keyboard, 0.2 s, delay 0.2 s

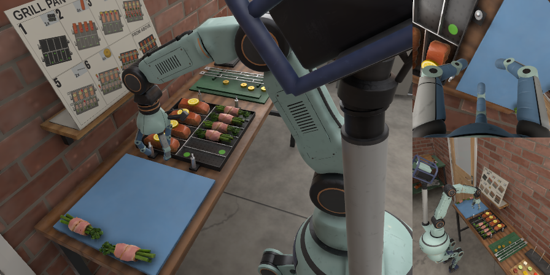R -199 593 708, 0 100 1, -46 1 -89, 58, tips 0 -37 146, 32 19 147, -32 19 147. Base. Camera 692, -6 62 78, 100 10 0

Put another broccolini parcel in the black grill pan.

> a37 s38
